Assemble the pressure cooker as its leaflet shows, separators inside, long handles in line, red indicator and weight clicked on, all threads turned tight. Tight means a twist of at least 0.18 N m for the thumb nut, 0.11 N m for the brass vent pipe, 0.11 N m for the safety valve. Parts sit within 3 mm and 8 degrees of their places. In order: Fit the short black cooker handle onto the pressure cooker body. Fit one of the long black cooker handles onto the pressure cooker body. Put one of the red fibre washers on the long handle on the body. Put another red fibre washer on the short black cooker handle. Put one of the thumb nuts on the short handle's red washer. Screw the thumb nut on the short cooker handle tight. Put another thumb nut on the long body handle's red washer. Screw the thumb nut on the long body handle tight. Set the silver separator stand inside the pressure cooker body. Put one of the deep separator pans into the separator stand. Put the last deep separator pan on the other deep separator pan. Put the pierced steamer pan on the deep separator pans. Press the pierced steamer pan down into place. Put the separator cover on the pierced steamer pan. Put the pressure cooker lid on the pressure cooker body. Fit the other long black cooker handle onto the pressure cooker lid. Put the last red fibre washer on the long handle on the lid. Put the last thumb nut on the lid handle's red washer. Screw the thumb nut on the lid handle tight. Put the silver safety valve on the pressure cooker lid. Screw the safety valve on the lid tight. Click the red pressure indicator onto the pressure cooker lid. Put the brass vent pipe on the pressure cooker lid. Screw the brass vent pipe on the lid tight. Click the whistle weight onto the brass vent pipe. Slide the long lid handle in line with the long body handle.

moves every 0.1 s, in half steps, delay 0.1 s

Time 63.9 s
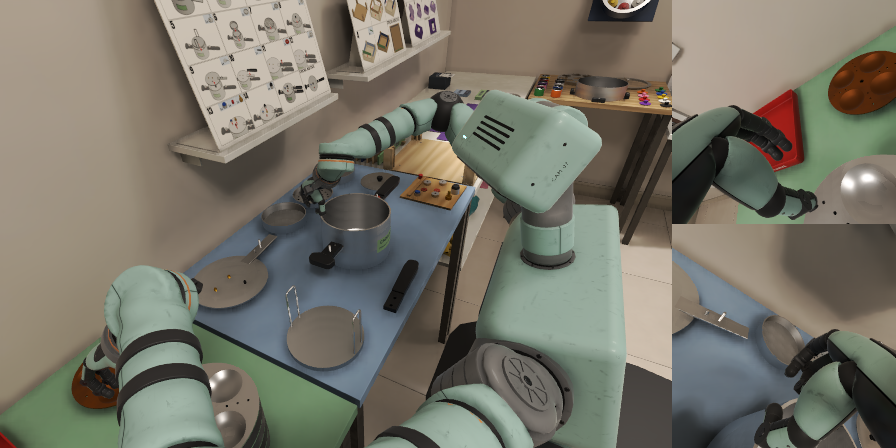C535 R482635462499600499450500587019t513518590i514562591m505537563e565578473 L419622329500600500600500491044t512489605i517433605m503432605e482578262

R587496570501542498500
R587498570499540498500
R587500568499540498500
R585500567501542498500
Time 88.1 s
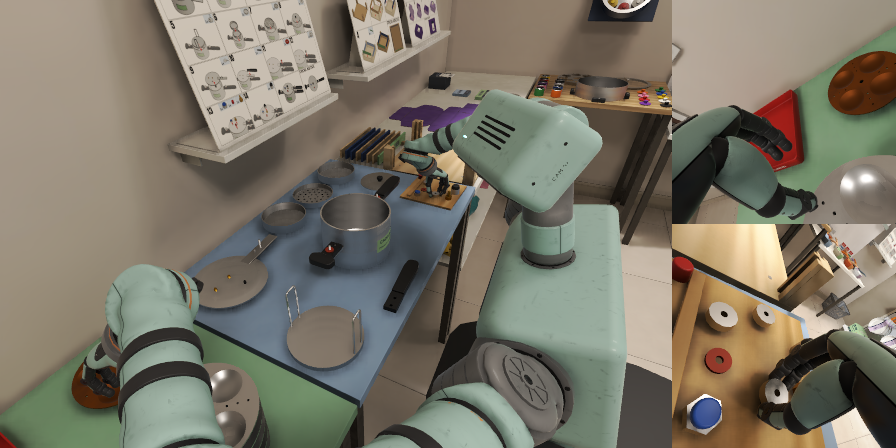C535 R575670533500600500593500536019t513523604i520555606m506555605e604591481 L420622330500600500600500491044t512489605i517433605m503432605e481578262

R501470498
R502462499
R502458499
R501462498
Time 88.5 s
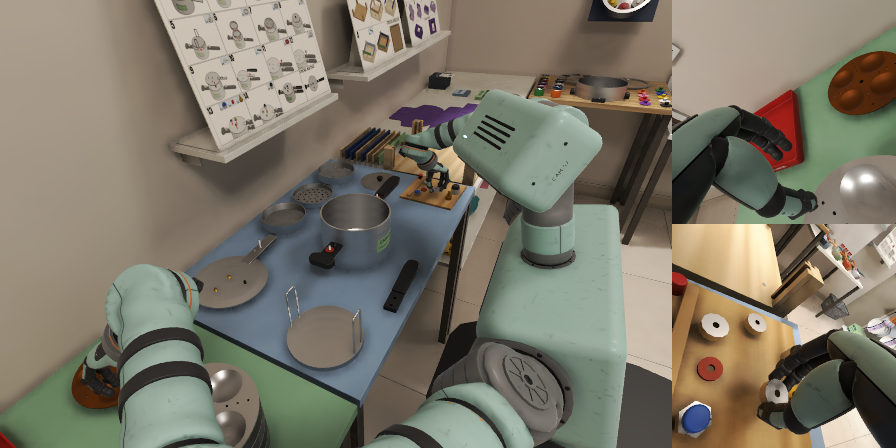C535 R575663533500600500593500536019t513522604i520554605m505554605e607589480 L420622330500600500600500491044t512489605i517433605m503432605e481578262

R501476498
hold
R501496498
hold
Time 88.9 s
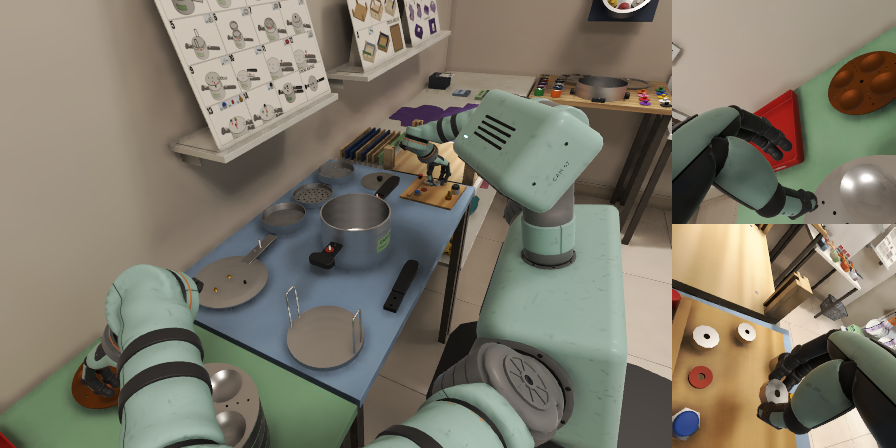C535 R575660533500600500593500536019t513522604i520554605m505554605e607588480 L420622330500600500600500491044t512489605i517433605m503432605e481578262

R501494496
R493486488500494500500
R482476476500484500500
R466464459500472500500
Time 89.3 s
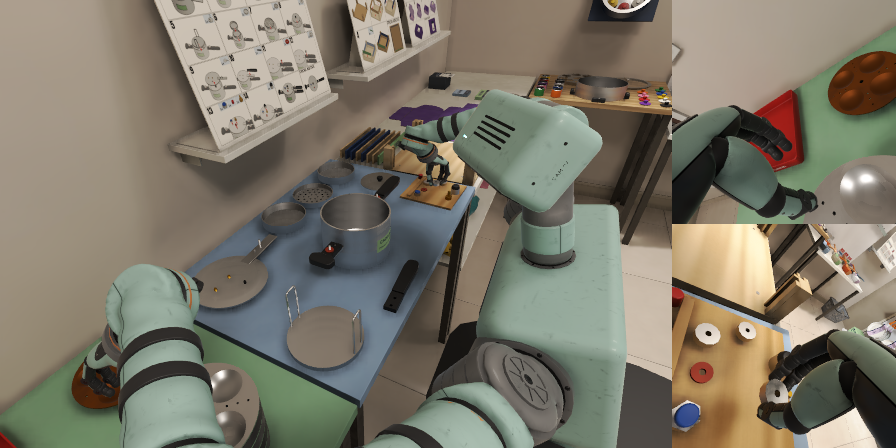C535 R573658531500600500591500541019t513522604i520554605m505554605e609587480 L420622330500600500600500491044t512489605i517433605m503432605e481578262

R449454443500462500500
R438450431498454499500
R433452426498452499500
R431456425500452500500
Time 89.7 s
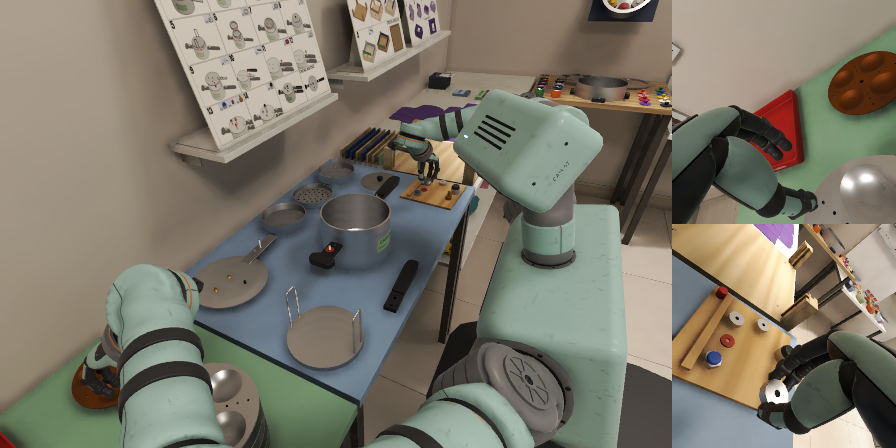C535 R560648516500600500573500569019t513522604i520554605m505554605e612585478 L420622330500600500600500491044t512489605i517433605m503432605e481578262

R430458425499452502500
R430460425498452501500
R430462423498450499500
R430464423498450499500
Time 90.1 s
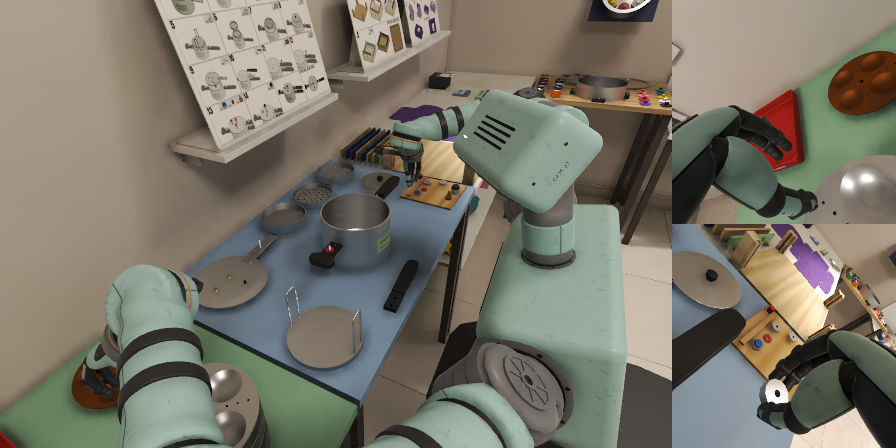C535 R544640500500600501542499591019t513522604i520554605m505554605e608582478 L420622330500600500600500491044t512489605i517433605m503432605e481578262

R430466423498452499500
R428468422498452501500
R426470422498450501500
R426472422498450501500
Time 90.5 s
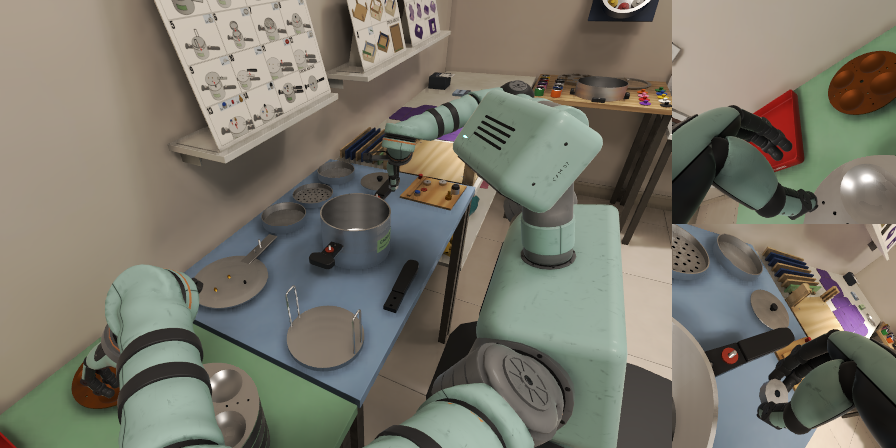C535 R528633483500600500506500600019t513522604i520554605m505554605e599577477 L419622330500600500600500491044t512489605i517433605m503432605e481578262

R427476420498450501500
R427480420499452502500
R427482420499452502500
R427486420498450499500t500512496e436482484
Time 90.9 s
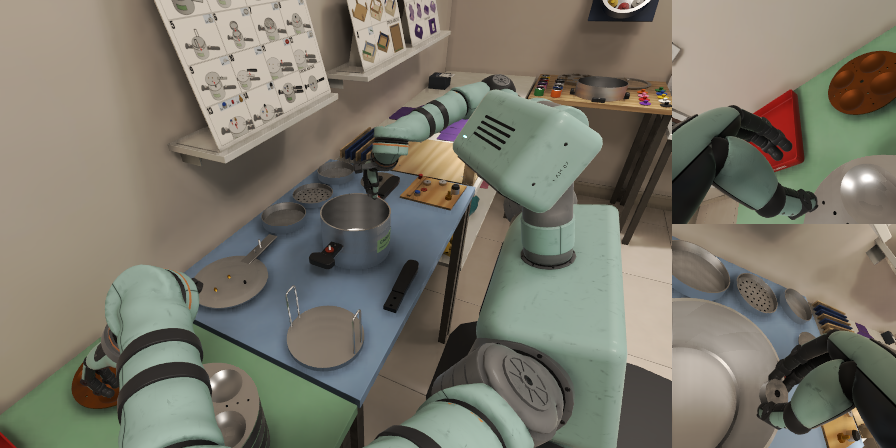C535 R512629465500600501470499595019t513522604i520554605m505554605e585573475 L419622330500600500600500491044t512489605i517433605m503432605e481578262

R427494420498450499500
R425504419498450501500
R426512422497452503500
R436526431498454501500
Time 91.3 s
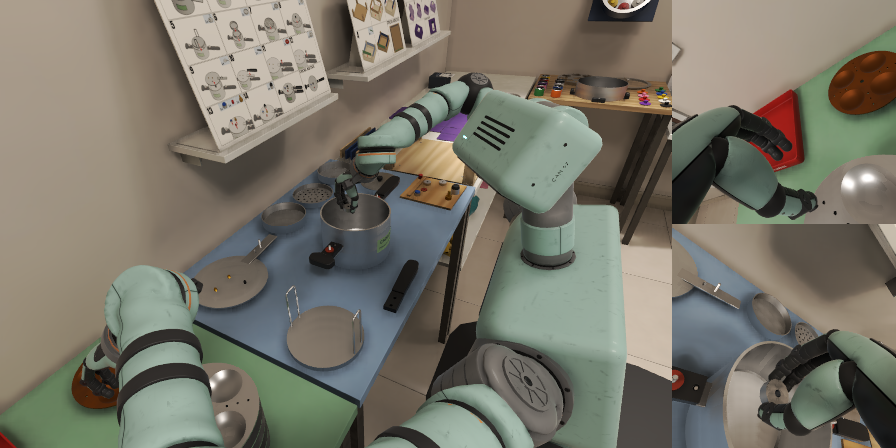C535 R495630448501600501437500578019t513522604i520554605m505554605e570571471 L419622329500600500600500491044t512489605i517433605m503432605e481578262

R448538442498458501500
R465536461497470503500
R483526481497482503500
R496514493499490502500
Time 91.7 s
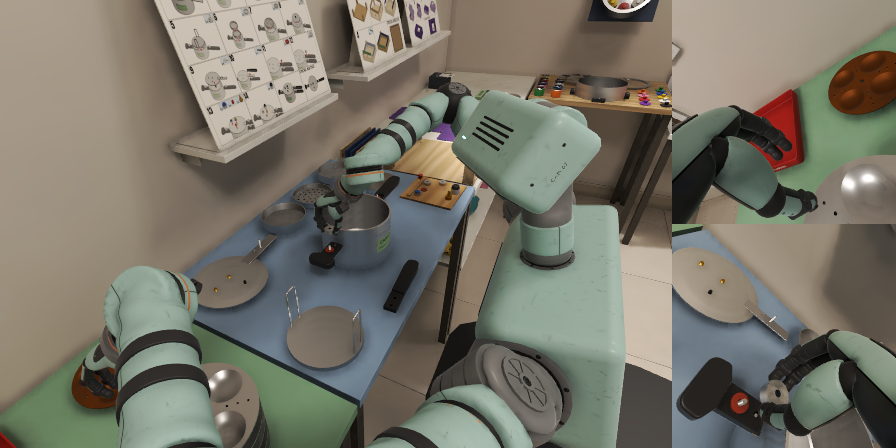C535 R486638438500600500420500560019t512522604i520554605m505554605e562576470 L419622329500600500600500491044t512489605i517433605m503432605e481578262

hold
R502498499
hold
R502500501
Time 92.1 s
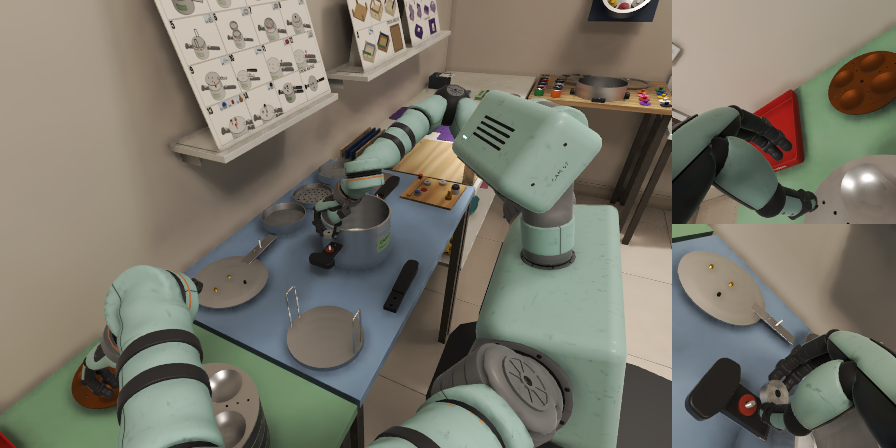C535 R486638438500600500420500560019t512522604i520554605m505554605e562576471 L419622329500600500600500491044t512489605i517433605m503432605e482578262

R501510502
R501520502
R502524501498500499500
R502524501
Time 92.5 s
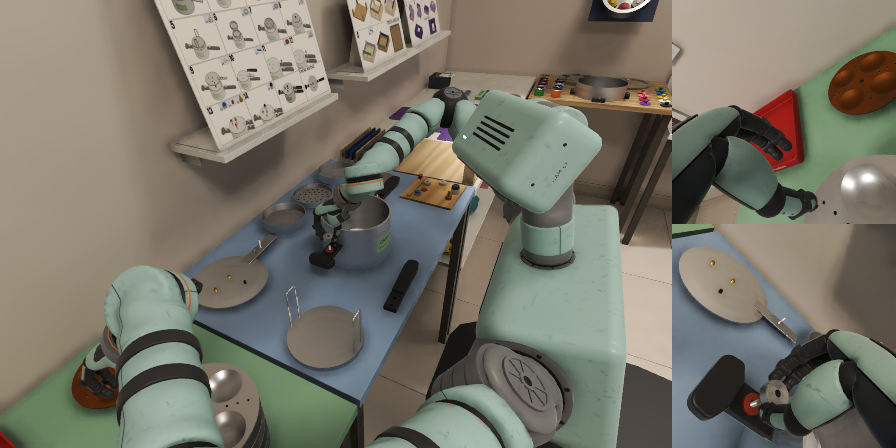C535 R486643438500600500420500560019t512522604i520554605m505554605e561578471 L419622329500600500600500491044t512489605i517433605m503432605e481578262

R499516502t500512498m500493497
R499506502
R502500501
R503498497
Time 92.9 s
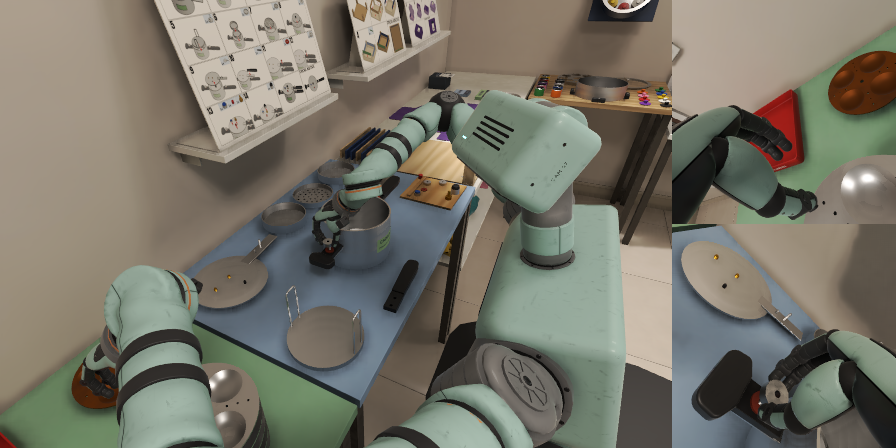C535 R486645439500600500420501560019t512522605i520553605m505554605e560580471 L419622329500600500600500491044t512489605i517433605m503432605e482578262

R505498497
hold
R504500501
R506500502
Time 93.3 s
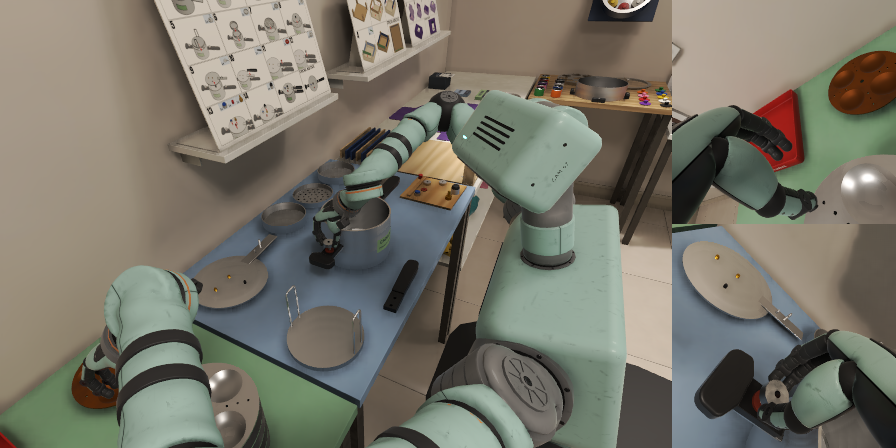C535 R486645438500600500420501560019t512522605i520553605m505554605e560580471 L419622329500600500600500491044t512489605i517433605m503432605e481578262

R506500502t502513496
R503502503
hold
R500498500
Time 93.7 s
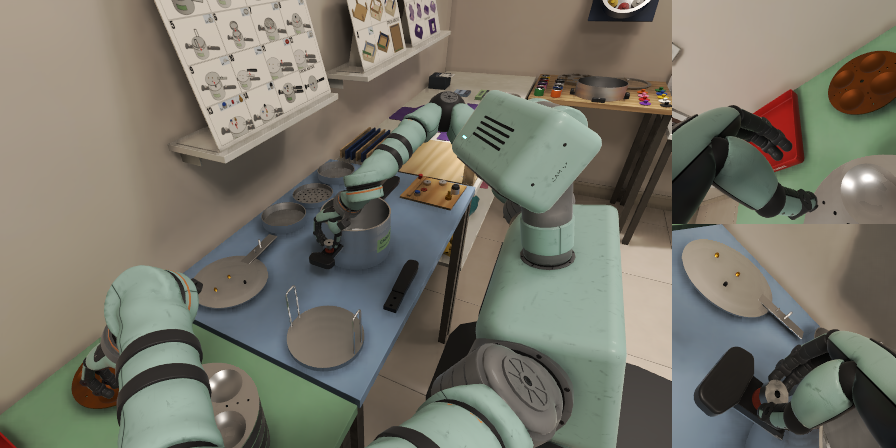C535 R486646439500600499420501560019t513522604i520553605m505554605e560580472 L419622330500600500600500491044t512489605i517433605m503432605e481578262

R501498498
R502500499
R502502501
R502502501
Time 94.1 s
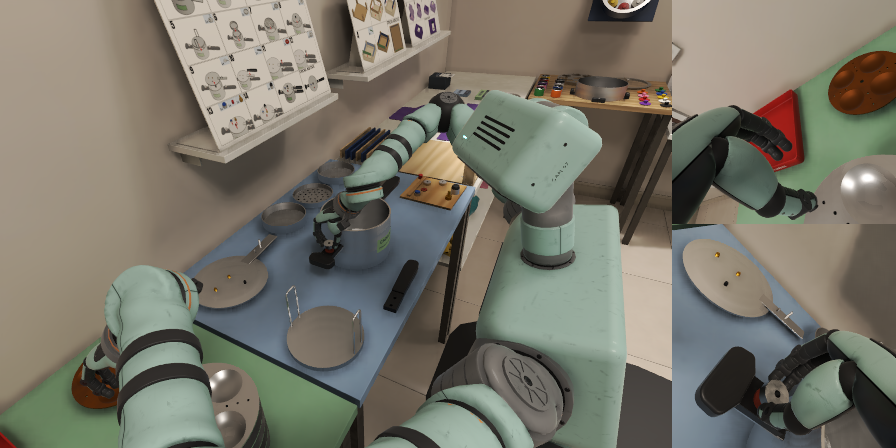C535 R486647439500600500420501560019t513522604i520553605m505554605e560580471 L419622329500600500600500491044t512489605i517433605m503432605e482578262

hold
hold
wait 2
R502498499
R502500499499508502500
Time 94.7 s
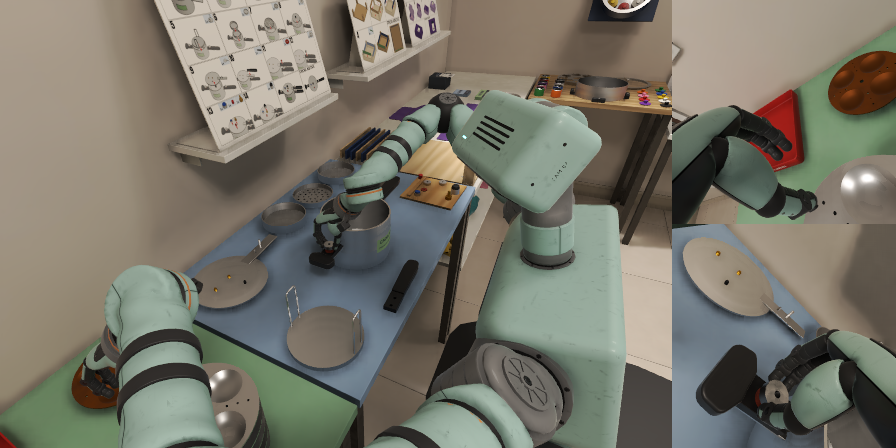C535 R486647439500600500420501560019t513522604i520553605m505554605e560581472 L419622330500600500600500491044t512489605i517433605m503432605e482578262

R502500501500546500500
R502500501501586498500
R500500500502604499500
R502500501502608499500
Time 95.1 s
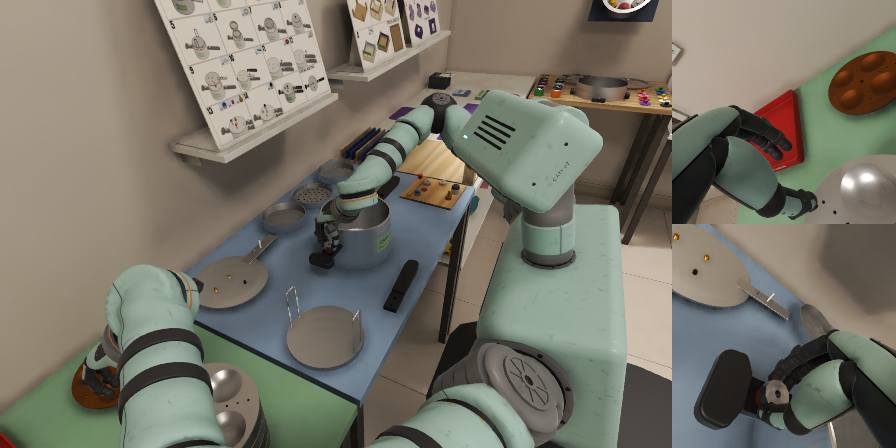C535 R486648439500600499453501588019t512522604i520553605m505554605e549578463 L420622329500600500600500491044t512489605i517433605m503432605e481578262

R502498501502608501500
R504498501500608500500
R504500501500608500500
R502500499501608498500
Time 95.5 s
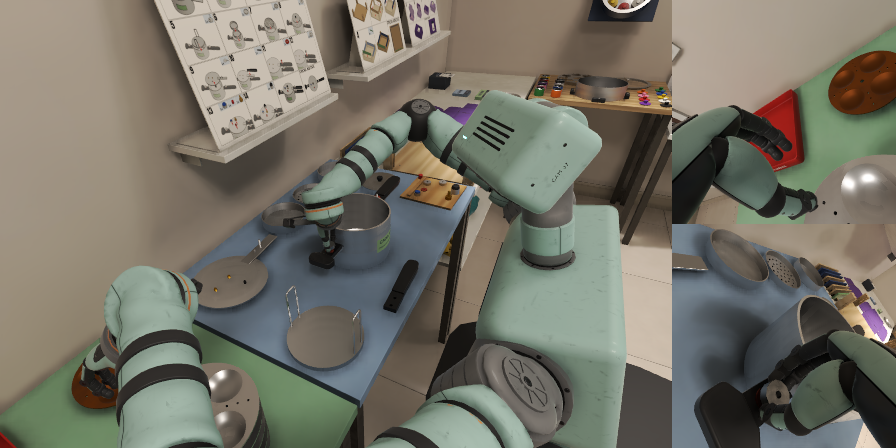C535 R486648439500600499533501594019t512522604i520553605m505554605e537580453 L419622329500600500600500491044t512489605i517433605m503432605e481578262

R504498499501608498500
R504498499500608500500e472542488
R504500499500608500500
R504498499500608500500
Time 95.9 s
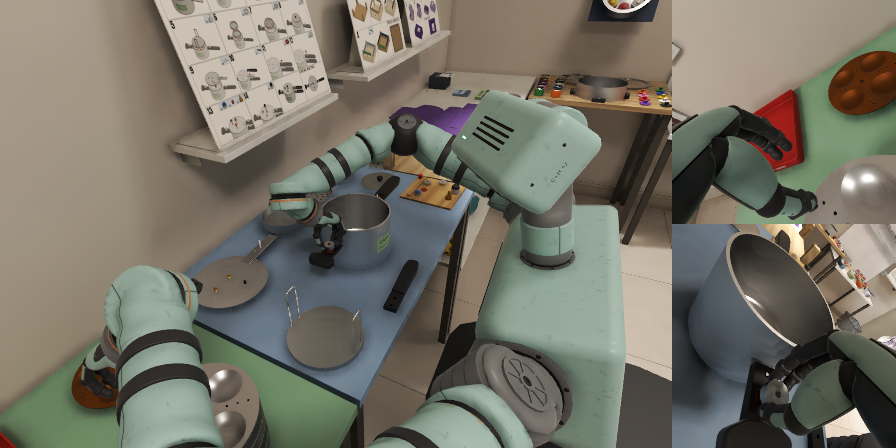C535 R486648439500600500595501530019t512523604i520553605m505555605e532588451 L419622330500600500600500491044t512489605i517433605m503432605e481578262

R502498499500608500500
R502500499500606500500
R504498499499606498500e527558545
R506498500498606499500
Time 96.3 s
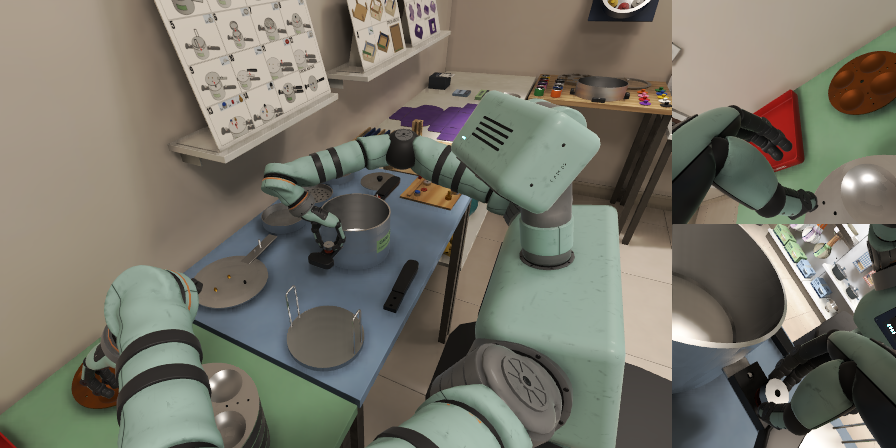C535 R486648439500600500591501459019t513522604i520553605m505554605e536599459 L419622329500600500600500491044t512489605i517433605m503432605e482578262

R506500500500606500500
R506500500500608500500
R504498499498608499500e564588545
R504498499498608499500
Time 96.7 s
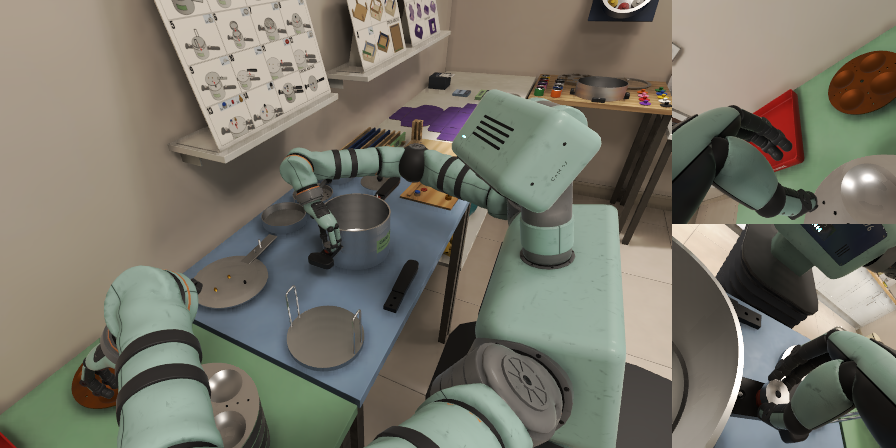C535 R486648439500600501532501405019t512522604i520553605m505554605e549616471 L419622329500600500600500491044t512489605i517433605m503432605e482578262

R504498499500608500500
R504498499500600500500
R504498499498562501500
Rt503512498i499495499m500492497
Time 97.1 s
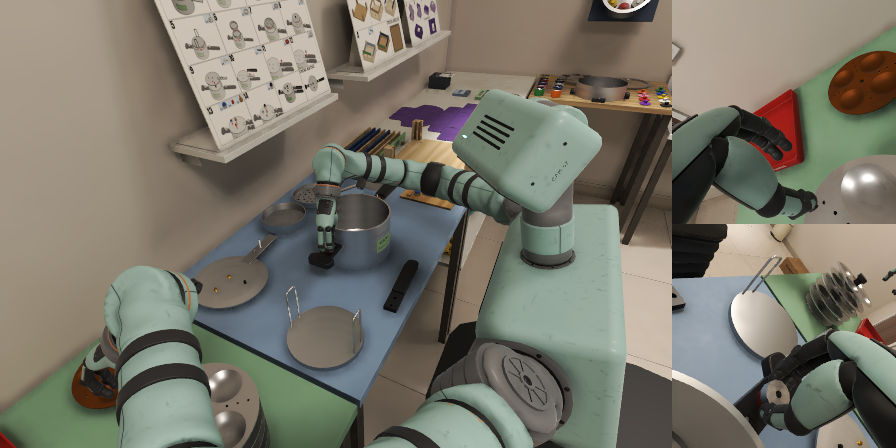C535 R487648438500600500459500409019t512522604i520553605m505555605e561628476 L419622329500600500600500491044t512489605i517433605m503432605e482578262

R502498501
R502498501500500500500
hold
hold
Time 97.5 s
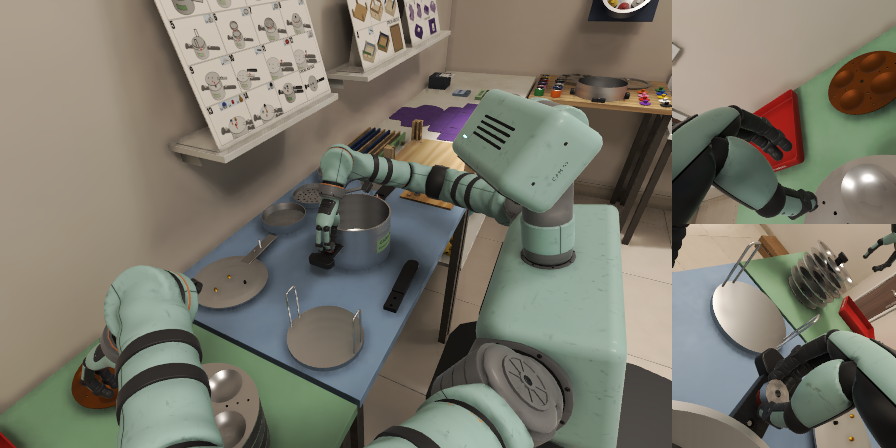C535 R487648439500600500455499411020t513522605i520554605m505555605e561629476 L419622329500600500600500491044t512489605i517433605m503432605e482578262

Rt502509498i499496499m500494498
Rt501503499i500498499m500498499
Rt500499500i500501500m500501500
Rt500499500i500501500m500501500
Rt500498500i500502500m500502500
Rt500498500i500503500m500502500
Rt500497500i500504500m500503500
Ri500503500
Rt500499500i500502500m500501500
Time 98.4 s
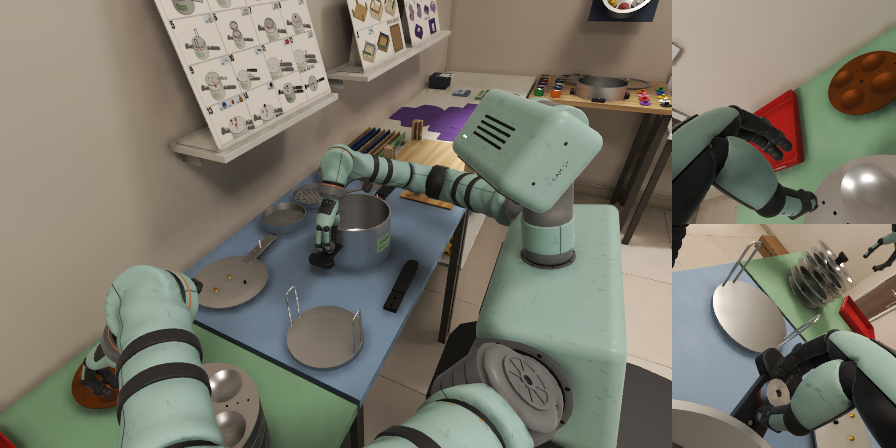C535 R487648439500600499455499411028t512518605i520559605m505559605e561629476 L419622330500600500600500491044t512489605i517433605m503432605e482578262

hold
R502496499500492500500t500499500i500503500m500502500
R502490501500454500500t500496500i500505500m500505500
R502482501500414500500
R500478500500396500500
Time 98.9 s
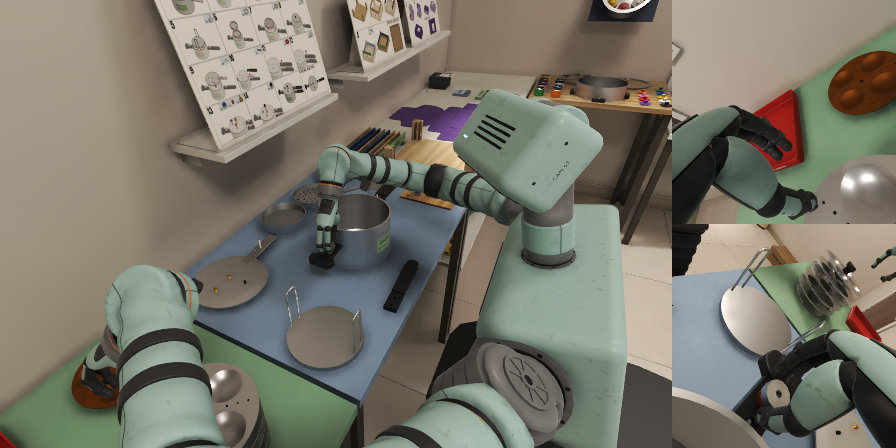C535 R487647439500600500479500402032t512517605i520562605m505562605e555622474 L420622330500600500600500491044t512489605i517433605m503432605e482578262

R500480500499394502500
R502484499499394502500
R502490499501392502500
R502494501501392502500
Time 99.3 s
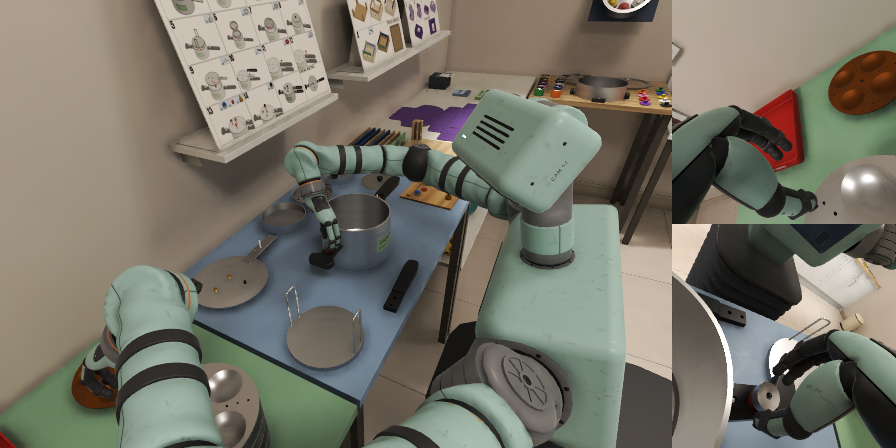C535 R486644439500600499557499418037t512515605i520564605m505564605e541603464 L419622329500600500600500491044t512489605i517433605m503432605e482578262

R502496501502394501500
R502496501504394501500
R504496501504392501500
R504496499502392501500
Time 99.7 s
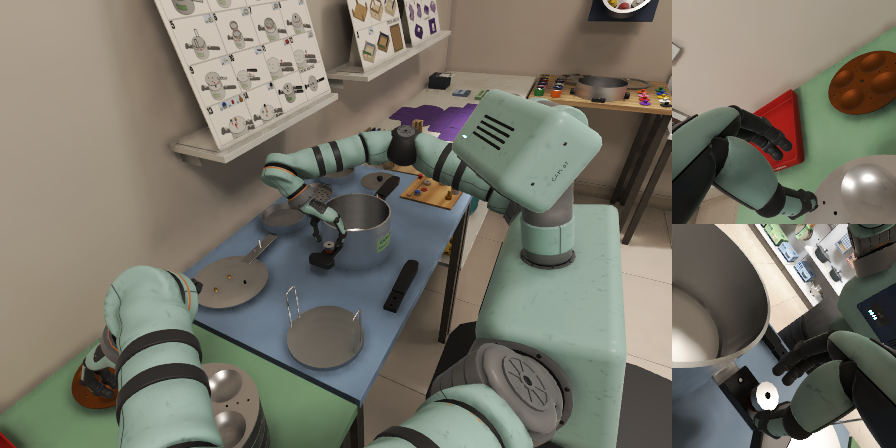C535 R486644439500600499600500495037t512515605i520564605m505564605e533587451 L419622329500600500600500491044t512489605i517433605m503432605e482578262

R504498501502392501500e497462474
R503498503502392501500
R504498501500392500500
R504498501499394502500
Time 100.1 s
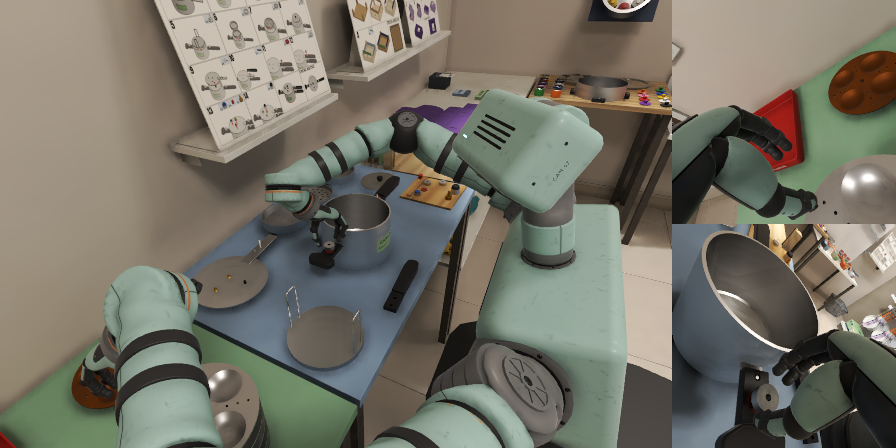C535 R486644439500600500577500563037t512515605i520564605m505564605e535579449 L419622329500600500600500491044t512489605i517433605m503432605e482578262

R502496501499394502500
R502496501499394502500e538486535
R502498501499394502500
R502506501499394502500
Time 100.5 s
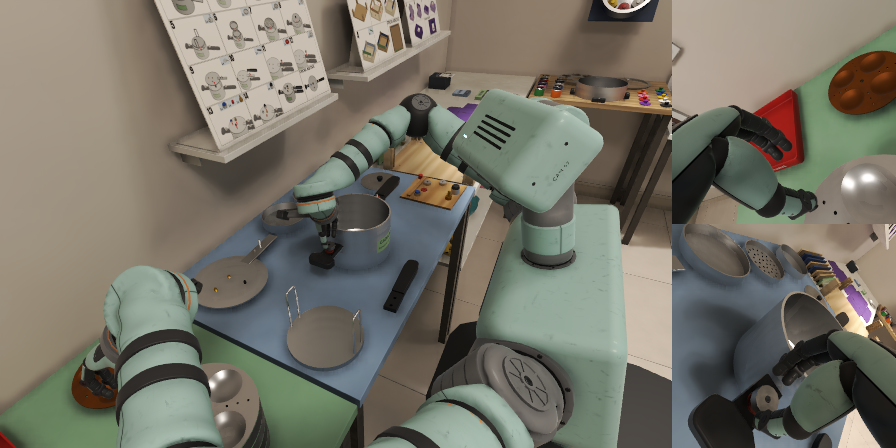C535 R486644439500600500505500600037t512515605i520564605m505564605e544574457 L419622329500600500600500491044t512489605i517433605m503432605e481579262

R502510501499396502500
R504514499500396500500
R504512499498402499500t500505500i500497500m500497500
R504506501498440501500t500507500i500494500m500495500
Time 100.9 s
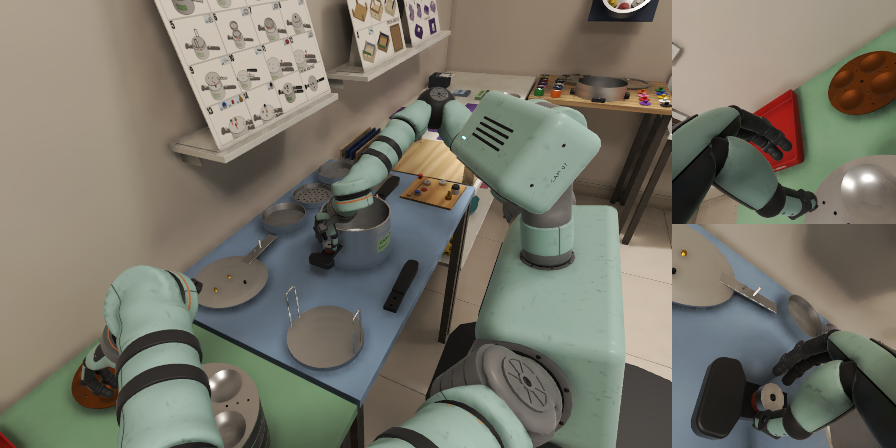C535 R486647438501600501431500573037t512515605i520564605m505564605e557577469 L419622329500600500600500491044t512489605i517433605m503432605e481578262

Rm500495500
R499500502498498501500t500506500i500494500m500495500
R500498500t500505500i500494500m500495500
R502496501500502500500t501500500i500494500m500495500
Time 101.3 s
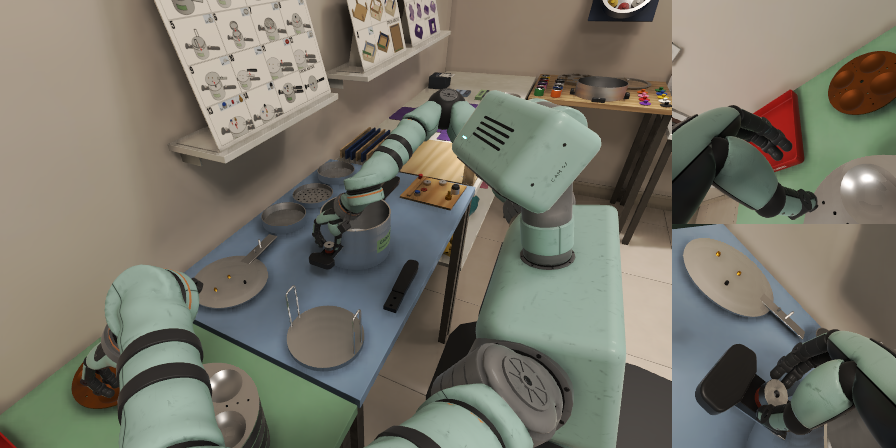C535 R486648439500600500419500559025t512520605i520557606m505558605e560578470 L419622329500600500600500491044t512489605i517433605m503432605e481578262

Ri500494500m500495500
Rt501503499i499498499m500499499
Rt501510498i499498499m500498499
Rt501515496i499497498m500497498
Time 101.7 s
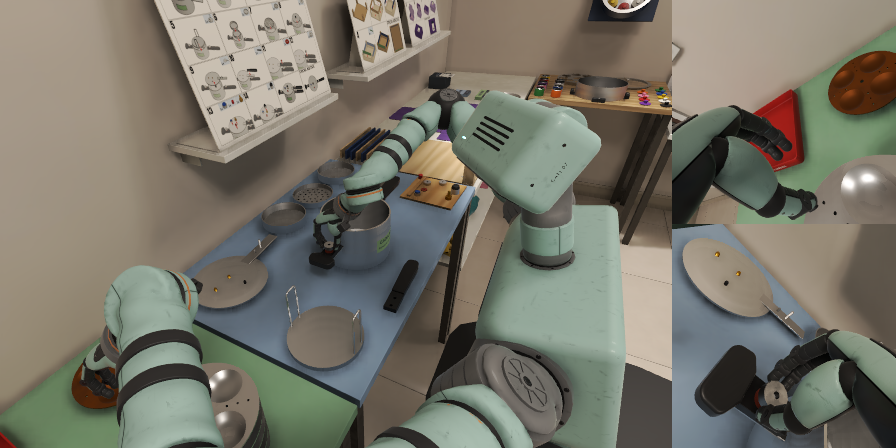C535 R486647439500600500420500560021t512520605i520554605m505555605e559578470 L419622330500600500600500491044t512489605i517433605m503432605e481578262

R504498501500508500500t501517496i499494498m500495498
R501498502500546500500t501515496
R501498502500586500500
R502500501500604500500m499494498
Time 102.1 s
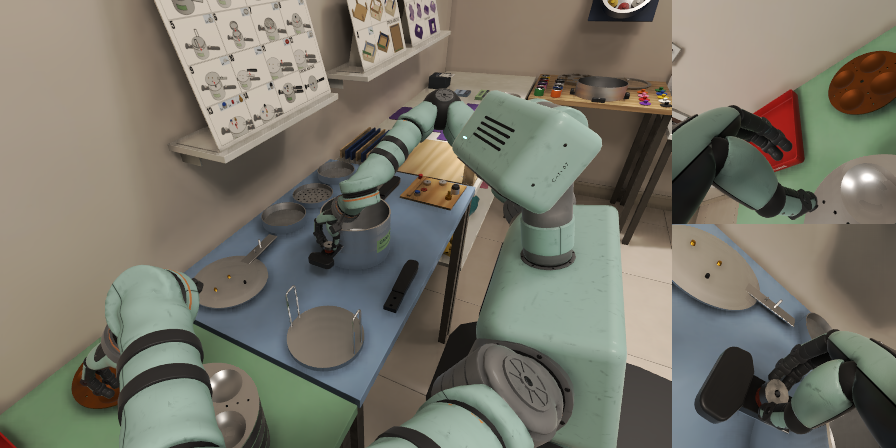C535 R486648439500600499444500583019t512523604i521554605m506556605e553576465 L420622329500600500600500491044t512489605i517433605m503432605e481578262

R502498501501608498500t502513497
R504498501501608498500
R504498501502608501500
R504498499502608499500e449528461
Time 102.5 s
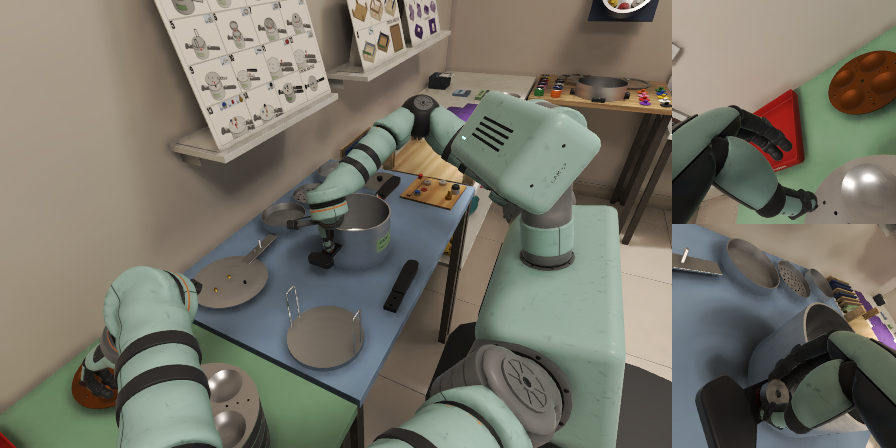C535 R486648439500600499524501597019t511523605i520554605m505555605e539577454 L419622329500600500600500491044t512489605i517433605m503432605e481578262

R504498499501606498500
R504498499500606500500
R504498499500606500500
R504498499500606500500
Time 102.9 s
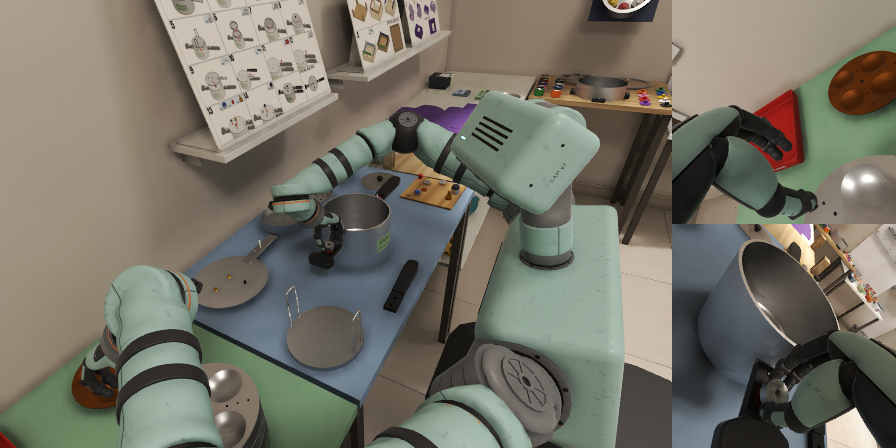C535 R486648439500600500588500548019t512523605i521554605m505556605e532584449 L419622330500600500600500491044t512489605i517433605m503432605e482578262

R504498499500604500500
R504498499500606500500
R504498499500606500500e514562541
R504498499500604500500
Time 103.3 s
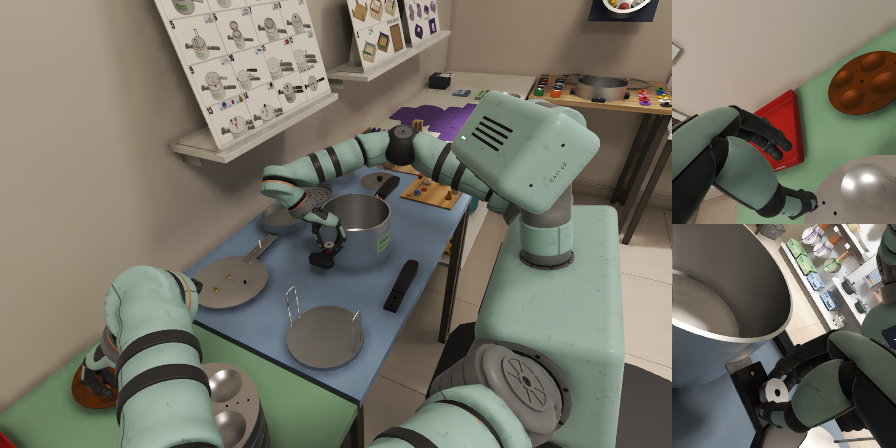C535 R486648439500600500591500459019t512524605i521555605m505555605e534595456 L419622330500600500600500491044t512489605i517433605m503432605e482578262

R504498499500606500500
R504498499501606498500e549588555
R504498501499606498500
R504498501498608499500
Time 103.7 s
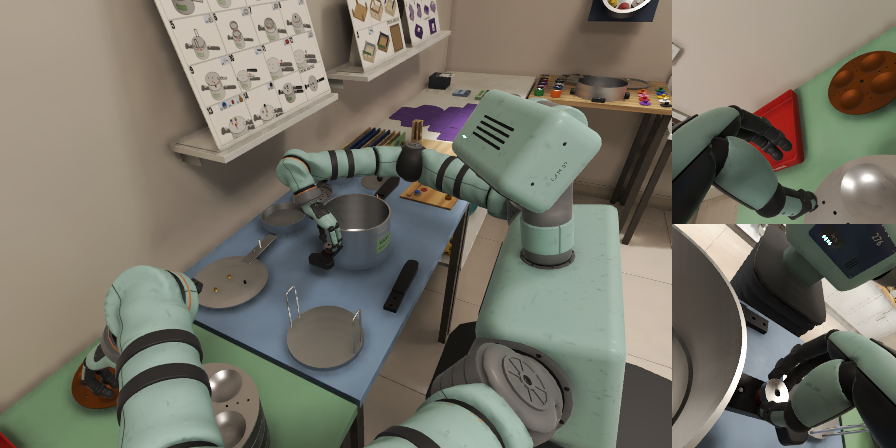C535 R486648439500600500533500405019t512523605i521554605m505555605e545613468 L419622329500600500600500491044t512489605i517433605m503432605e482578262

R504498499500608500500
R502498499500608500500
R502498499500600500500
R502496499499560502500
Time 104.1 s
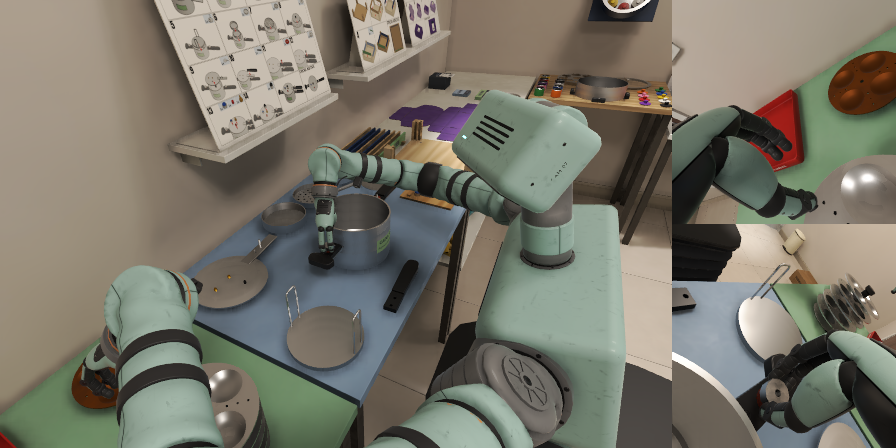C535 R486648439501600500464500407019t511524605i521554605m505556605e559628475 L420622329500600500600500491044t512489605i517433605m503432605e482578262

R502496501499520502500
hold
R502496499500500500500t502511497m501494498
Rt501508498i498494498m501495498
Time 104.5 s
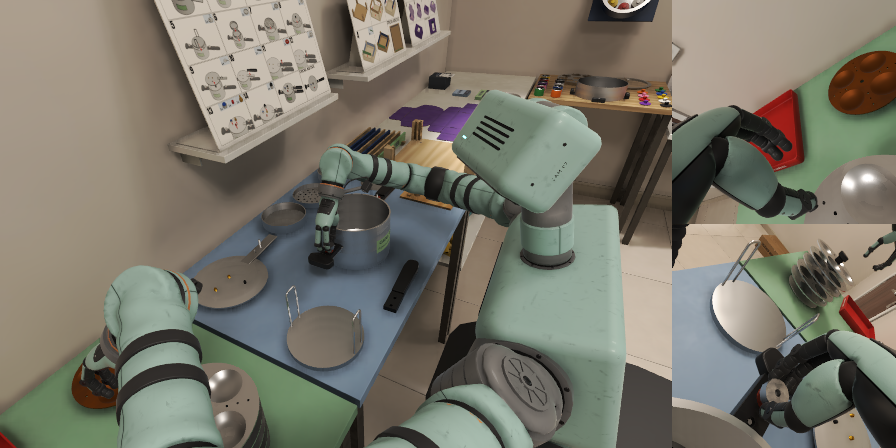C535 R486648439500600500455500411019t511523605i521554605m505556605e561630475 L419622330500600500600500491044t512489605i517433605m503432605e482578262

hold
Rt501506499i499495499m500496499
Rt501503500i500498500m500499500
Rt501500500i501501500m499500500
Rt500499500i500502500m500501500
Rt500499500i500502500m500502500
Rt500498500i500503500m500503500
Rt500497500i500503500m500503500
hold
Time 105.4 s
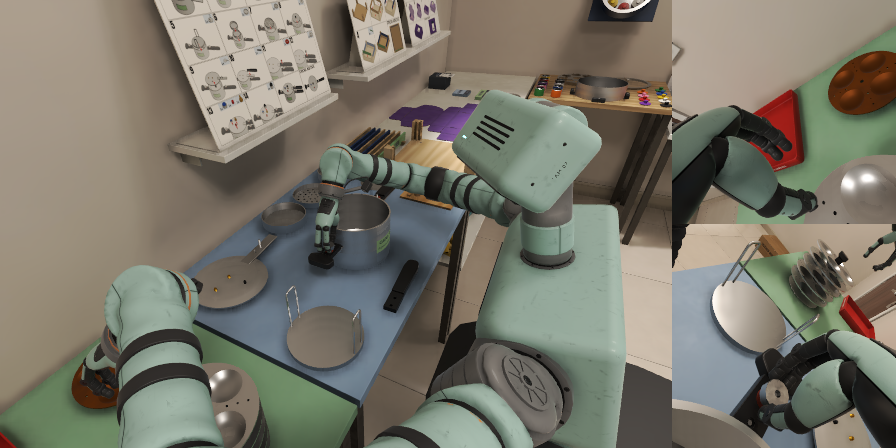C535 R486648439500600500455500411025t511521605i521557606m505559606e561629475 L419622330500600500600500491044t512489605i517433605m503432605e482578262

Rt501499500m500500499
Ri499500500
R502496501500492500500t501499500i499501500m500501500
R502492501500454500500t501495500i499505500m500505501
